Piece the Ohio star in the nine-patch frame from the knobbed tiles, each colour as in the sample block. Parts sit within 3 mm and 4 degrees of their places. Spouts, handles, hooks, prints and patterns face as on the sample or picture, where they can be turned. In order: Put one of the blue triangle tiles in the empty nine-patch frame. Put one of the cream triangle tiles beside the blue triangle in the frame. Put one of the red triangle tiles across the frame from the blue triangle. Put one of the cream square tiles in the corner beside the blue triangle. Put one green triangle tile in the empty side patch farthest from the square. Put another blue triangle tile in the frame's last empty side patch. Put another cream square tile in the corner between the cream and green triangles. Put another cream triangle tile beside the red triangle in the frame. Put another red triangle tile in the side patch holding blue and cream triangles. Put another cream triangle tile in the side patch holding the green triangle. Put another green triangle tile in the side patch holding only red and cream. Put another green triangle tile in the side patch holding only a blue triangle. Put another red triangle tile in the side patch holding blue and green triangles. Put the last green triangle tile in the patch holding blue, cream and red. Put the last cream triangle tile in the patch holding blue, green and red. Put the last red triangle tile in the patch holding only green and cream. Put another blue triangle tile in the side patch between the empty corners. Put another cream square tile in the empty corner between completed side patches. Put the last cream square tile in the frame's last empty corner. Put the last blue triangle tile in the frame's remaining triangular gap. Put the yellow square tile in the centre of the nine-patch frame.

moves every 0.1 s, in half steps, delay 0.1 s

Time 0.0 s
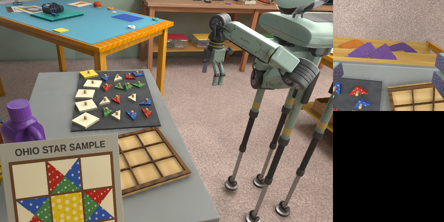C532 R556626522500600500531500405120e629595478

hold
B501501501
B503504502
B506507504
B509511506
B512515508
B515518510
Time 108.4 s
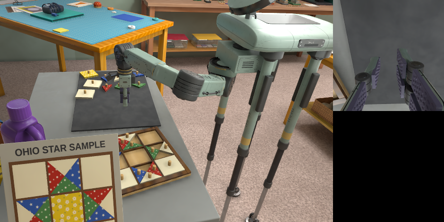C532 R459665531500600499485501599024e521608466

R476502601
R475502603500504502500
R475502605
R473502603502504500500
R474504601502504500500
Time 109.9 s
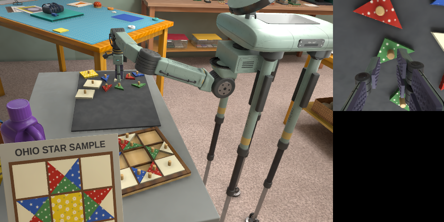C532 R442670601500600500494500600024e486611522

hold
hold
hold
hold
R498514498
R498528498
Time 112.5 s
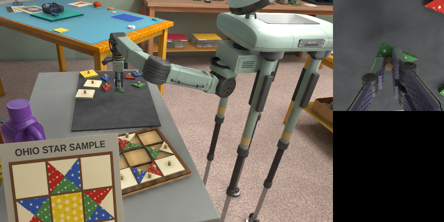C532 R448666564500600500494500600010e499608489

R518500391
R518500389
R518500391
R520500390
R518500389e566514439
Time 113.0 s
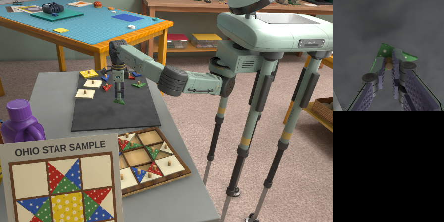C532 R453666535500600500494500600010e515609470

R518500391
R518502389
R518500391
R518500389
R518500391
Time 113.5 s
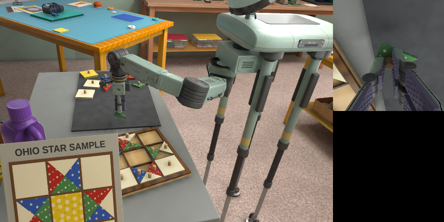C532 R458666505500600500494500600010e534612457

R518502391
R518502391
R518502391
R517502393
R520504390500498500500
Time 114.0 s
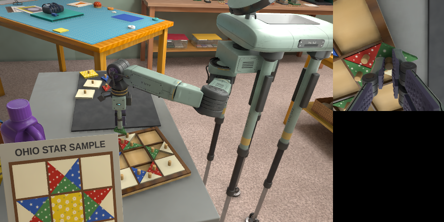C532 R462666476500600500494500600010e548615450

R520504390
R518504391
R515506407
R512506423
R508504447
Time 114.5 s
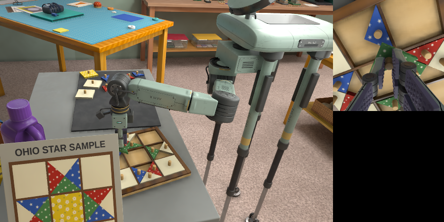C532 R467668449500600501493499600010e556618448

R506500467
R503500484
hold
R500500502498500500500
hold
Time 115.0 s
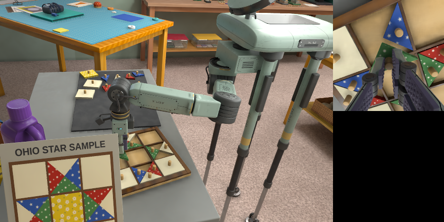C532 R468668445500600500493500600010e557618448

hold
R498514500
R498528500502498500500
R500532500
R502526500
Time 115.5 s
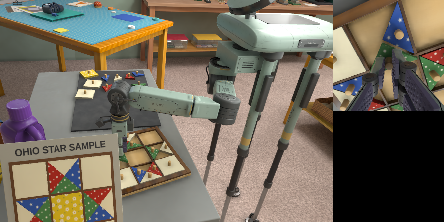C532 R467672445500600500492500600010e557620447

R502522500
R500520500
R498514500
R500510500
hold
